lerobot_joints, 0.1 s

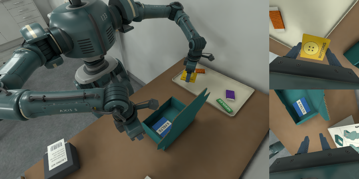R joints 100 34 -103 91 99 -73 -19, 516 -121 996, 8 14 -99, 96 -26 4, 36. L joints 56 71 -71 104 76 -79 54, 412 374 869, 1 0 -100, 37 -93 1, 81. Torso joints 421. Base. Camera 703 -227 1459, -56 37 -74, 64 76 -11
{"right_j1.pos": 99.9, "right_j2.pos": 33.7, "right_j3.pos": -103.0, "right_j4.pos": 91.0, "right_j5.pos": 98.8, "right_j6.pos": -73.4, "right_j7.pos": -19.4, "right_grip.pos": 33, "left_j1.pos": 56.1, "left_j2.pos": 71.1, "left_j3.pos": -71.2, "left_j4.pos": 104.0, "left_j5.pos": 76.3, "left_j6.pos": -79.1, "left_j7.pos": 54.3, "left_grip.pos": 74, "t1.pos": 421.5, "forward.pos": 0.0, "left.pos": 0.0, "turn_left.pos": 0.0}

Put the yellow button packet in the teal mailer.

{"right_j1.pos": 99.8, "right_j2.pos": 33.8, "right_j3.pos": -103.0, "right_j4.pos": 91.0, "right_j5.pos": 98.8, "right_j6.pos": -73.4, "right_j7.pos": -19.4, "right_grip.pos": 33, "left_j1.pos": 60.3, "left_j2.pos": 60.7, "left_j3.pos": -70.4, "left_j4.pos": 100.0, "left_j5.pos": 74.9, "left_j6.pos": -85.9, "left_j7.pos": 54.3, "left_grip.pos": 62, "t1.pos": 421.4, "forward.pos": -0.1, "left.pos": 0.0, "turn_left.pos": 0.0}
